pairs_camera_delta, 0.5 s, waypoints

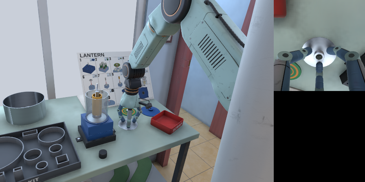R -38 142 857, -10 91 41, -86 13 -50, 40, tips 0 -28 146, 24 14 147, -24 14 146. Camera 503, 10 -91 -41

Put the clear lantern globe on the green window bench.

position x=+5 y=-51 z=-22 grip=+59 thumb thumb_x=+0 thumb_y=-30 thumb_z=+0 index index_x=+26 index_y=+16 index_z=+0 middle middle_x=-26 middle_y=+14 middle_z=+0
